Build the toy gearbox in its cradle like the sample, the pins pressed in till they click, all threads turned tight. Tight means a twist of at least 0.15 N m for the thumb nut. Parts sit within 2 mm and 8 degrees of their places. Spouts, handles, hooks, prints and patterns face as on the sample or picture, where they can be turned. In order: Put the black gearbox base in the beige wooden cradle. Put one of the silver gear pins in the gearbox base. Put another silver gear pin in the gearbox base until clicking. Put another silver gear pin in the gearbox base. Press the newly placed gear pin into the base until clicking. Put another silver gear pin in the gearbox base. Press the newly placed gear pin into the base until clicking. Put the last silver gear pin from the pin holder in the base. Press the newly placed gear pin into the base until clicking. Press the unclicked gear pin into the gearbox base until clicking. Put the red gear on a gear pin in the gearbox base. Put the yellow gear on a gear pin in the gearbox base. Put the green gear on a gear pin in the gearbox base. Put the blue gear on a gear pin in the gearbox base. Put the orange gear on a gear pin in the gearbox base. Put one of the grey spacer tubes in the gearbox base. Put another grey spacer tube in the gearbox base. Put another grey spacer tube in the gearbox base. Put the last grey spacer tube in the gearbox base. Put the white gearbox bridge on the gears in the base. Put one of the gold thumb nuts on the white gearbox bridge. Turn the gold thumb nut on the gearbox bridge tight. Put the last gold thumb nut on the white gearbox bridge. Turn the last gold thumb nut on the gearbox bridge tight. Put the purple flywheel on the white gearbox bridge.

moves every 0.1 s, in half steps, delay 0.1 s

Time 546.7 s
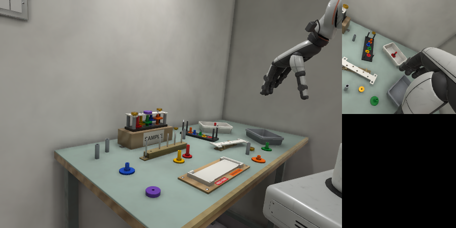C509 R610504447500600500455500589136t521485675i530648677m506649678r482650673l460647646e607423320

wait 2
Ri501500500m501500500r500485502l500497502
Ri503500500m502500500r501441491l502469509
Ri503500500m503500500r502417458l509424494
Rr503431425l510415454
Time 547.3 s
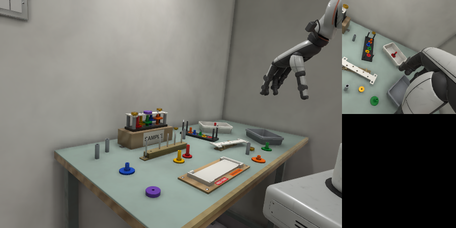C509 R610504447500600500455500589136t521485675i532648677m507649678r483606670l462625654e607423320

Rr502470435l506447436
Rr501495467l501486451
Rr501500492l500500482
Ri501498501r501500497l501502492
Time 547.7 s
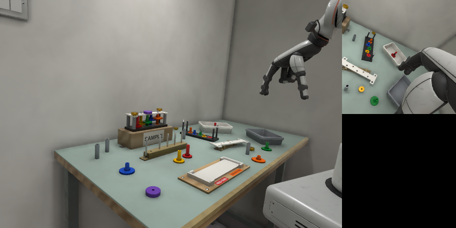C509 R610504447500600500455500589136t521484675i533648677m509649678r485557596l469554590e607423320

R494500504500496500500t500506501i501491501m500494500
R484500510500490500500t500511502i500486501m500488500r500500499
R470500521502482501500t500512501i500488500m500488500
R456498532502472501500t500512500i500490499m500488500
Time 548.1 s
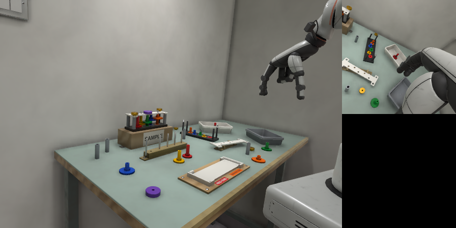C509 R608504448501600500450500587124t521493677i533636678m509640678r486557594l470556585e608422321

R445498535501466503500t500510500i500489500m500488500
R441500538501464503500t500511500i500488500m500488500
R441500538503464504500t500512500i500487500m500488500
R440498540503462504500t500510500i500488500m500488500
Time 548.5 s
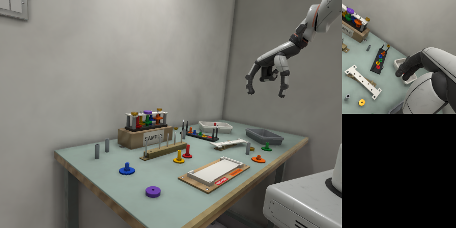C509 R596504456500600500430500571095t522507677i534621678m509625678r486557594l470556585e612420333

R440498540503462504500t500510500i500488500m500488500
R440500540502464505500t500510500i500488500m500488500
R441500538502464505500t500510500i500488500m500488500
R440498540502462505500t500510500i500488500m500488500
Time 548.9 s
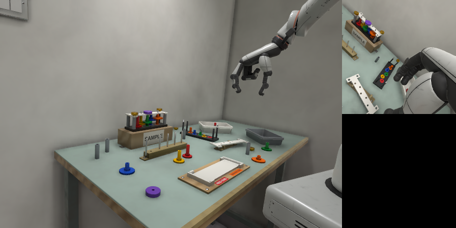C509 R582504464498600501413498549066t521520677i534605678m509609678r486557594l470556585e614419349

R440498540502464505500t500510500i500488500m500488500
R440498540502464505500t500510500i500488500m500488500
R440498540502464505500t500511500i500494500m500488500
R441498538500464504500t500511500i500496500m500495500
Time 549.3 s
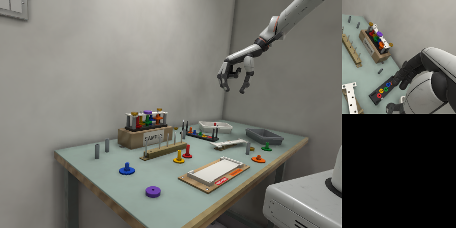C509 R569504473496600501403496522038t522532677i534590678m509594678r486557594l470556585e613421367

R441498538501464503500t500511500i500498500m500496500
R443500539501464503500t500508498i499494499m500495498r500500498l500500498
R444498537500464504500t500502500i500499500m500498500r499500500l500500499
R441500538500464504500t500504499i500498499m500498499r499500500
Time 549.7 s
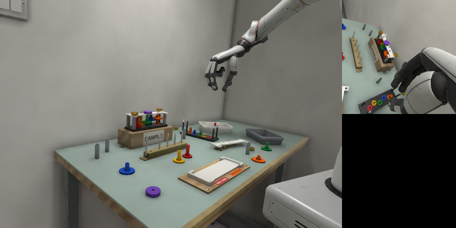C509 R556504482495600499400495494019t522545676i533585678m509586677r486557593l470556584e609428385

R441498538500464504500t501513497i499495498m500495498r500501498l501500498
R443498539500466504500t500501500i500502500m500501500r500500501l501500501
R449498535501470503500
R456498530501472503500t499493502
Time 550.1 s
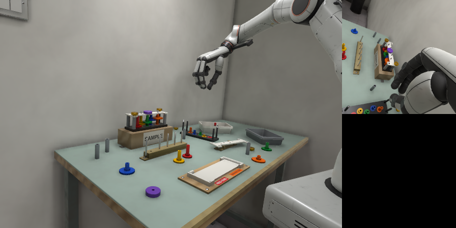C509 R542504490493600497406492467013t522550675i533585677m509585677r486557593l470556584e602441404

R468498520499480502500
R478500514499486502500
R488498505
R497498501
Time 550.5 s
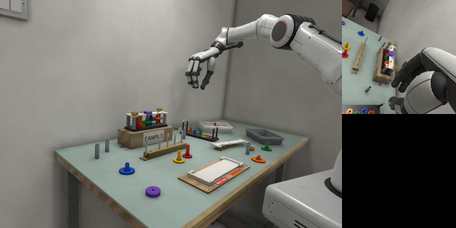C509 R536504494492600496412491454020t521546677i533588678m509587677r486557594l470556585e596457417

hold
R503498499500500500500
hold
hold
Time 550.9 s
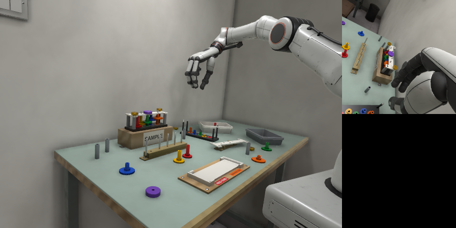C509 R535504494492600496412491454020t521546677i533588678m509587677r486557594l470556585e595458418

hold
hold
hold
R502496496
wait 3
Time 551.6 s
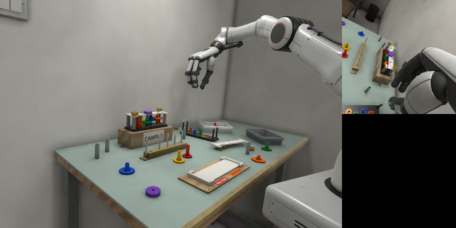C509 R536504494492600496412491454020t521546677i533588678m509587677r486557594l470556585e595458418

R501500498
R502506496e500510500
R502518496e500522500
R501532498e499536502
R501544498e499540502
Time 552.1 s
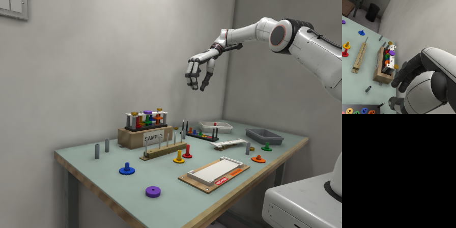C509 R536507494492600496412491454020t521546677i533588678m509587677r486557594l470556585e595460418

R501552498e501540498
R501546498e500540500
R501536498e500542500
R502534496e499542502
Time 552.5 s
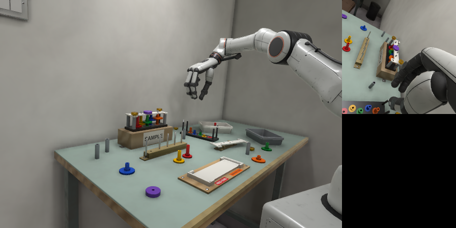C509 R536518494492600496412491454020t521546677i533588678m509587677r486557594l470556585e595469418

R502540496e500544500
R501542498e499546502
R501542498e499546502
R501542498e499544502
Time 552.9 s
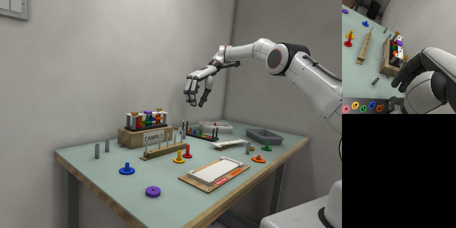C509 R536527494492600496412491454020t521546677i533588678m509587677r486557594l470556585e595478418

R501540498e499544502
R501538498e499542502
R501536498e499542502
R501532498e499542502
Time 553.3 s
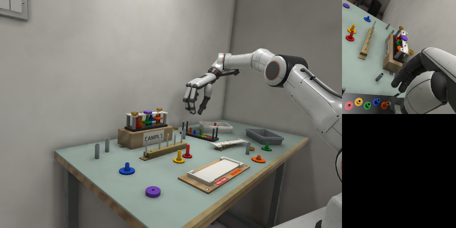C509 R536536494492600496412491454020t521546677i533588678m509587677r486557594l470556585e595487418

R503522499e500544504
R503508499e501528503
hold
hold
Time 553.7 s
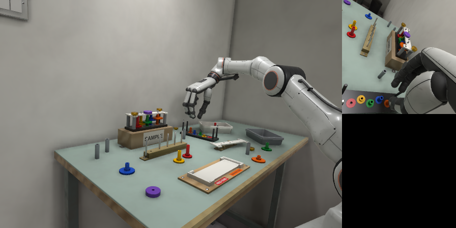C509 R536540494492600496412491454020t521546677i533588678m509587677r486557594l470556585e595495418

hold
hold
R503508488
R504520482
R504530482
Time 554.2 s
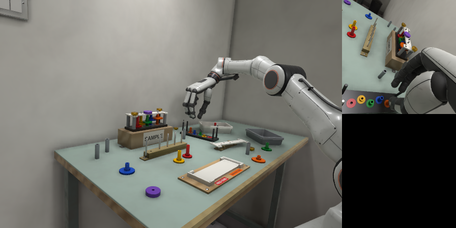C509 R536541493493600496412491454020t521546677i533588678m509587677r486557594l470556585e595493417

R503540490
R503544495
R502544496
R501534498
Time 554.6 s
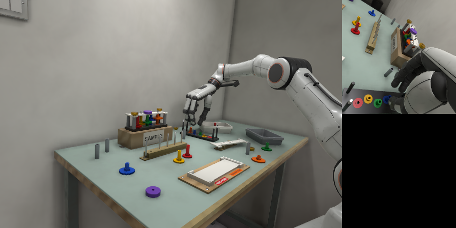C509 R536549491493600496412491454020t521546677i533588678m509587677r486557594l470556585e596489414

R501522498
R501510498
hold
hold
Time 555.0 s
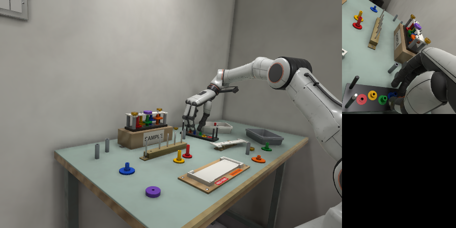C509 R536555491493600496412491454020t521546677i533588678m509587677r486557594l470556585e596489414

hold
R503502499
R503506499
R500508500
R500508500
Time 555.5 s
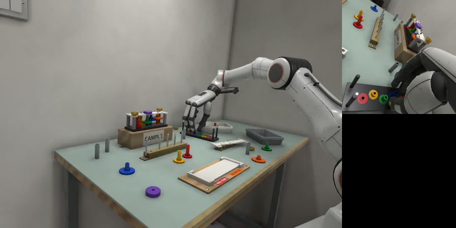C509 R537556491492600496412491454020t521546677i533588678m509587677r486557594l470556585e596489414

R501510498
R501510498
R501508498
R501498498
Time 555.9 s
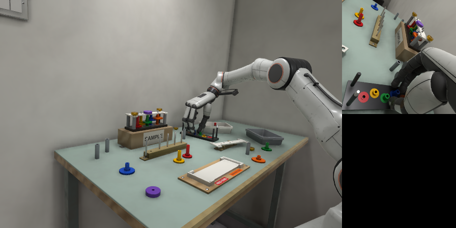C509 R537558491493600496412492454020t521546676i533588678m509587677r486557594l470556585e596489414

hold
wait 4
Rt500504500i500497500m500497500
Rt500505500i500496500m500496500
Rt500505500i500496500
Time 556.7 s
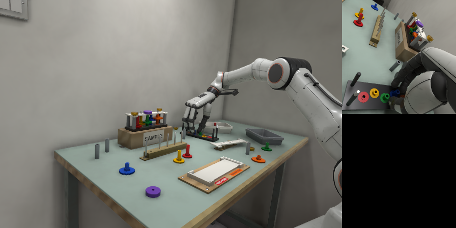C509 R536558491493600496412491454019t521546677i533587678m509587677r486557594l470556585e596489414

Rt500504500i500496500m500496500
Rt500504500i500496500m500496500
Rt500504500i500496500m500496500
Rt500504500i500496500m500496500
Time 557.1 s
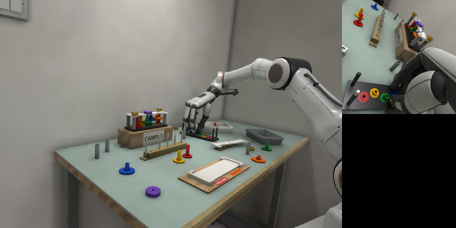C509 R536558491492600496412491454007t522553677i533582678m509581678r486557594l470556585e596489414

Rt500504500i500496500m500496500
Rt500499500i500495500m500501500
Ri500495500
Rt500506498i500499499m500497499r500500499l500500499
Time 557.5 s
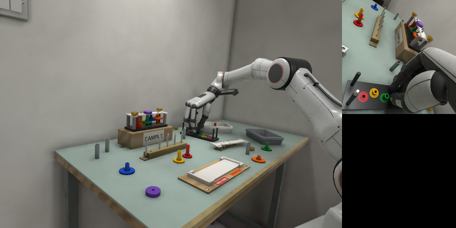C509 R536557491492600496412491454002t522554677i534577678m509579678r486557594l470556585e596489414

Rt501511497i499498498m500494498r500500496l500500496
R501494498t501510497m500495498l501500496
R501482498i499497499m500495498r500500496l501501496
R501466498r500500496l501501496
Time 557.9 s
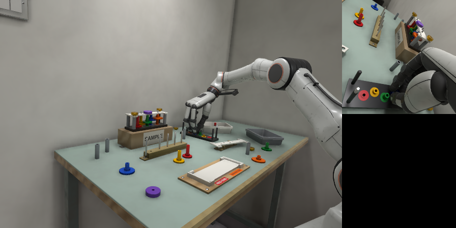C509 R536557491492600496412491454000t522556676i533576677m509579678r486557591l470556582e596489414

R501448498t499507498r500501496
R501440498t498508498r500501496l501501497
R501442498t499509497i499496498m500495498r500501496l500501497
R501452498500498500500t499511496m500494497r500501496l500501497
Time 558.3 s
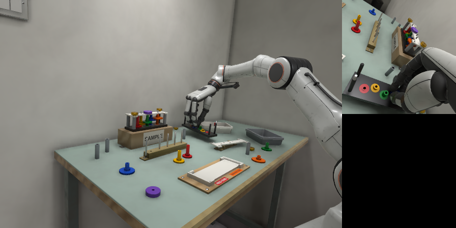C509 R536548491492600496412491454000t523557676i533576678m509578678r486557586l470557578e596488414

R501466498i499496498r500501496l500501497
R501480498500500500500l500501497
R501490498m499494497r500502498
hold
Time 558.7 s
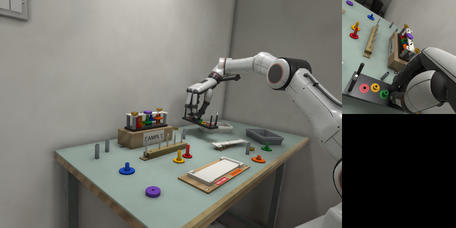C509 R536540491492600496412491453000t523557676i533575677m509578677r486558581l469559574e596489414

hold
Rt498511497r499502499
hold
B498500498
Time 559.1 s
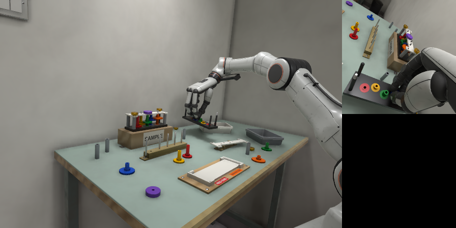C509 R536540491492600496412491454000t523558676i533575677m508578677r486560580l469559573e596489414

B489502489
B475505475
B461508461
B451510452
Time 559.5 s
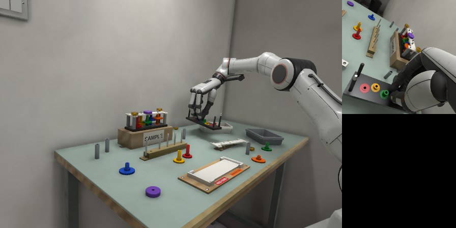C509 R544540490493600496410492457000t522558676i533575677m508578677r486561580l469559572e600489410

B444511445
B442512442
B446511445
B454510452
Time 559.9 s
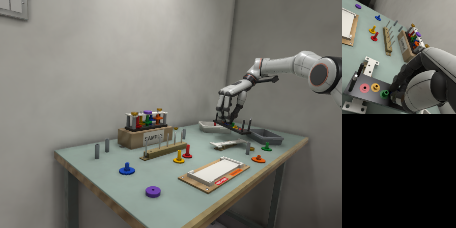C509 R576540476492600498404491472000t522558676i533575677m508578677r486561580l469559572e619489389

B462508461
Rt497510496i499497499m500493497 B476505475
B490502489
hold
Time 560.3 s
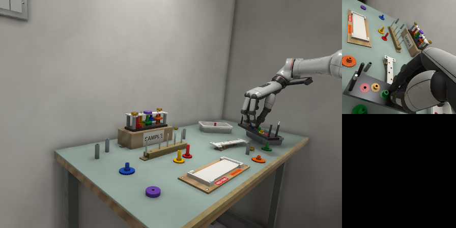C509 R597540464491600499402491483000t522558676i533575677m508578677r486561580l469559572e630489373

hold
hold
hold
R495490491500502500500
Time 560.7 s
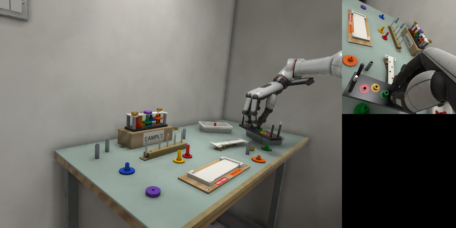C509 R597540465491600499402491484000t522558676i533575677m509578677r486561580l469559572e630489373

R490486484500506500500
R477488469500514500500
R467494453498522499500
R457498441498526499500
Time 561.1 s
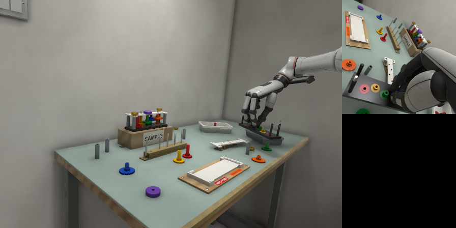C509 R594539461491600499401491489000t522558676i533575677m509578678r486561580l469559572e629483367

R452498434500528500500
R448500428500532500500
R447498423498534499500
R441498420498536499500i500498499
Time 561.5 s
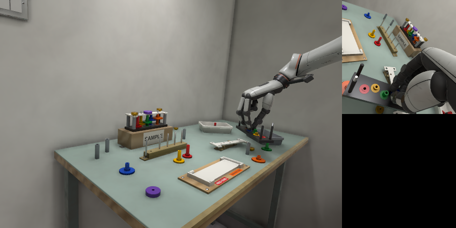C509 R584539448492600500401492510000t522558676i533575677m509578678r486561580l469559572e625466347

R439500419498536499500
R442500418499536502500
R443500421499536502500
R443498421497536501500
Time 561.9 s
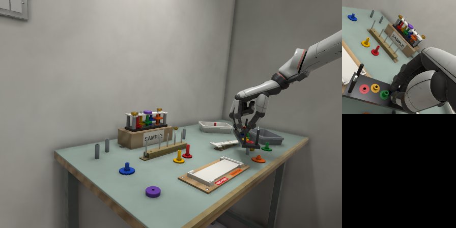C509 R571540430492600500408493537000t522558676i534575677m509578678r486561580l469559572e623457322

R443498421497534501500
R443500421499534502500
R448500428499532502500
R453500432497530501500
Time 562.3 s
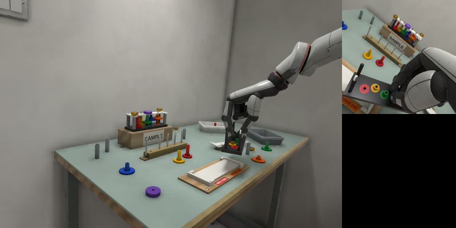C509 R559540414492600501421493561000t522558676i534575677m509578678r486561580l469559572e625455301

R457498441497528501500
R461500448497526501500
R464506451497522501500t497510496i499499500m500492496
R474518463499516502500
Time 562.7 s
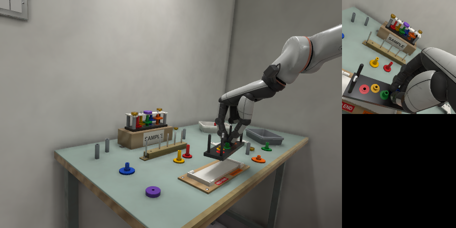C509 R549540400492600502436493577000t522558676i534575677m509578678r486561580l469559572e632456290

R483526476499510502500
R492528489
R499520497
hold
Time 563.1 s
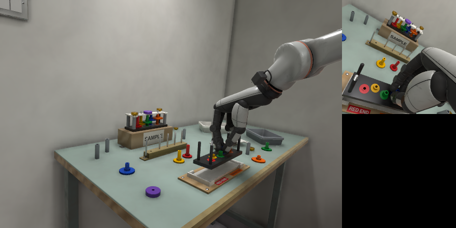C509 R544545394491600503443493582000t522558676i533576677m509578677r486561580l469559572e635456290

R503500499
hold
R502498501500502500500
hold
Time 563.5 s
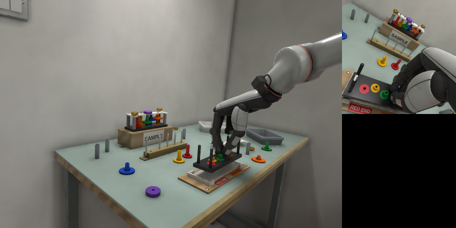C509 R545547394491600502443493582000t522558676i533576677m509578677r486561580l469559572e634456290

hold
hold
hold
hold
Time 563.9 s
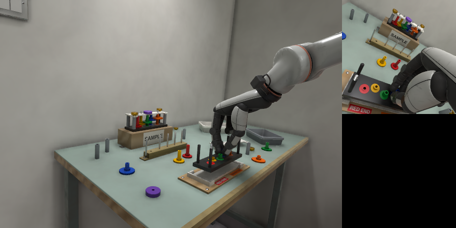C509 R545547394491600502443493582000t522558676i533576677m509578677r486561580l469559572e634456290

R502498501
hold
hold
R502500501
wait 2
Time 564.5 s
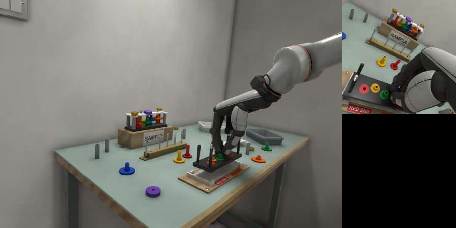C509 R545547395491600502443493582000t522558676i533576677m509578677r486561580l469559572e634456290

R502508501
R501518503502502501500
R500524504503502504500
R500520504
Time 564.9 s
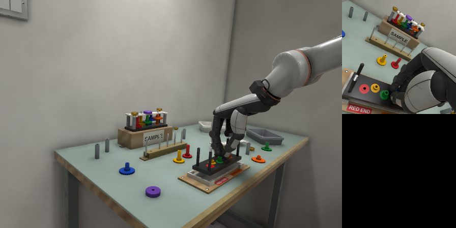C509 R544550395491600503444492582000t522558676i533576677m509578677r486561580l469559572e634456291

R503510504502500501500
R502502501
hold
hold
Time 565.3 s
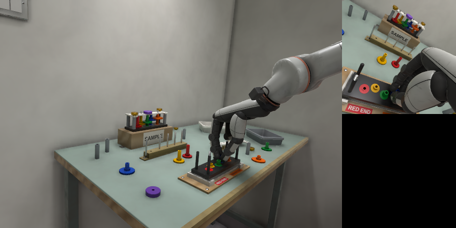C509 R544552396490599504444491582000t522558676i533576677m509578677r486561580l469559572e633456292

hold
R503500499
R503502499
R501504498
R501506498
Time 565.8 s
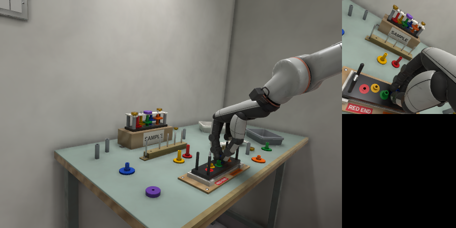C509 R544552396490599504444491582000t522558676i533576677m509578677r486561580l469559572e633456292

R503508499
R503506499
hold
Rt496510497m499491496
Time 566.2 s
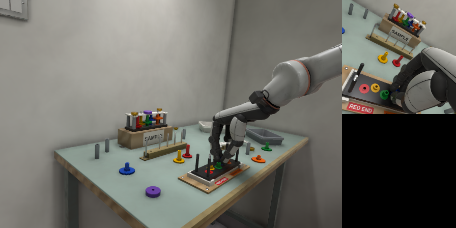C509 R544554396490599504444491582000t522558676i533576677m509578677r486561580l469559572e633455292

R502502501
hold
R502498501
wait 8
Rt498505498i500499500m500496498
Rt500499500i500501500m500501500
Rr501500500l499500500
Rt500498500i500502500m500502500
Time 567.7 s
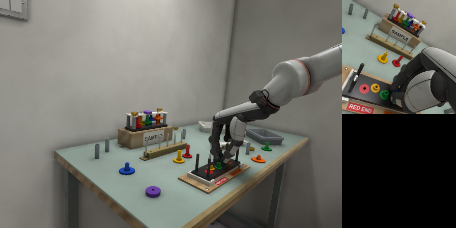C509 R544554396490599504444491582000t522556676i533576677m509579677r486561580l469559572e633455292

Rt499498500i500503500m500502500
Rt499497500i500504500m500503500
Rt500493500i500509500m500508500r499498505l502498505
Ri500509501l501499505
Rt500495500i500505501m500503500r500496506l501499506
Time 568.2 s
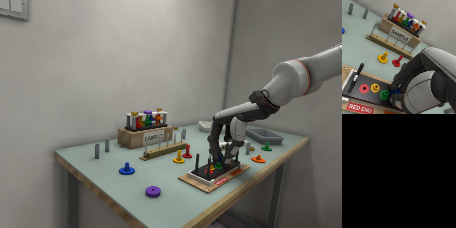C509 R544554396490599504444491582009t521552676i533581677m509583677r486560581l468558574e633455292

Rr500498507l501500505
R501490498i500499500r500499506l501500504
R500476500r500501505l500500502
R502458501r500500503l500499502
